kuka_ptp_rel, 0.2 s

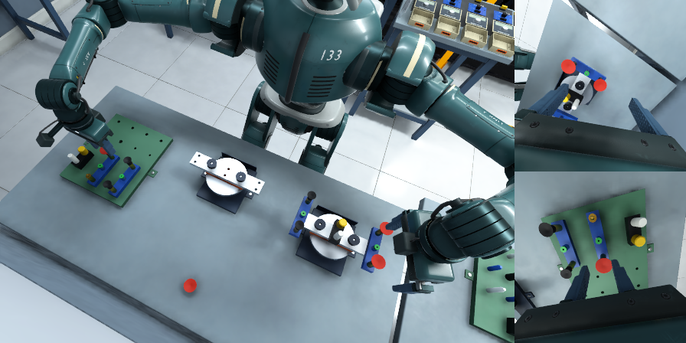R joints 81 74 -83 98 -93 89 24, 435 -420 95, -1 0 -100, 0 -100 0, 41. L joints 93 70 -76 108 -83 107 -31, 407 346 216, -1 1 -100, 94 33 -1, 110. Torso joints 401. Base. Camera 629 108 757, -44 -15 -89, -43 90 6

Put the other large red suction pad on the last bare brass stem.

R: PTP_REL {A1 0.63, A2 -4.46, A3 0.98, A4 0.97, A5 -0.99, A6 0.69, A7 5.38}
R: GRIP(44.8)
L: PTP_REL {A1 0.03, A2 0.01, A3 0.02, A4 0.07, A5 0.02, A6 0.03, A7 0.06}
